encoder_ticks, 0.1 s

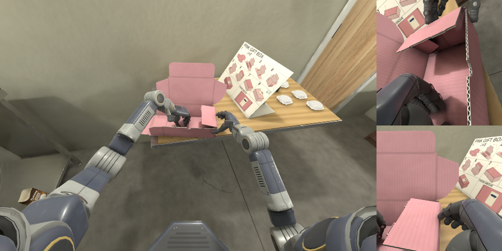R joints 56 19 -63 102 23 -45 40, 573 -140 850, 40 55 -73, 91 -32 26, 82, tips 16 -1 125, 22 97 126, 4 95 125, -12 95 122, -27 95 107. L joints 10 55 -42 52 59 -69 -44, 620 31 789, 0 0 -100, -45 89 0, 21, tips 16 -29 124, 21 -64 125, 4 -66 125, -12 -68 122, -27 -70 109. Torso joints 508. Base. Head 0 49. Camera 108 0 1366, 66 0 -75, 0 -100 0
2682,2270,1327,3207,2306,1535,2500,82,16,-1,125,22,97,126,4,95,125,-12,95,122,-27,95,107,2157,2673,1569,2636,2714,1265,1546,21,16,-29,124,21,-64,125,4,-66,125,-12,-68,122,-27,-70,109,508,0,0,2048,2047,2603

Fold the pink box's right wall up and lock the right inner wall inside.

2720,2294,1307,3173,2457,1579,2404,61,16,14,126,21,91,127,4,91,125,-12,92,122,-27,93,108,2156,2666,1567,2626,2714,1273,1537,21,15,-29,124,21,-64,126,4,-66,125,-12,-68,122,-27,-69,109,507,0,0,2048,2048,2603
